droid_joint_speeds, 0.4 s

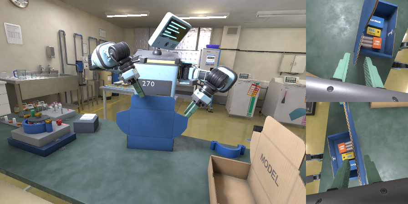R joints 112 22 -83 67 114 -80 -44, 574 -49 298, -2 50 -87, 100 0 -3, 30. L joints 101 39 -81 75 112 -78 -55, 569 174 217, -1 -53 -85, -100 -1 2, 30. Torso joints 487. Base. Camera 1237 23 449, -96 -3 -27, -4 100 6

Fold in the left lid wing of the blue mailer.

[-0.11, -0.05, -0.02, 0.05, -0.10, 0.13, 0.04, 1.00, -0.09, -0.05, -0.01, 0.01, -0.06, 0.09, 0.02, 1.00, 0.000, 0.000, 0.000, 0.000]
